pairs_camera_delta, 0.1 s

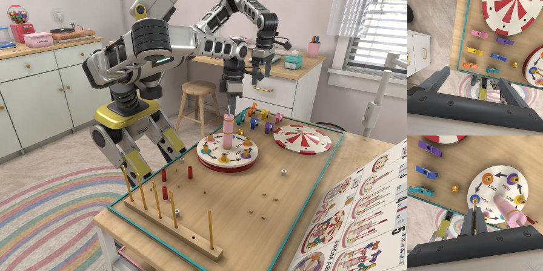R 95 -79 931, 0 87 49, 3 49 -87, 5. L 230 -231 1093, 0 87 50, -56 41 -72, 110. Base. Camera 527, 0 -87 -50

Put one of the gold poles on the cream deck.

R: position x=+0 y=+4 z=+2 rotation rx=+0.0 ry=+0.0 rz=+0.0 grip=-5 | base forward=+0 left=+0 turn_left=+0.0
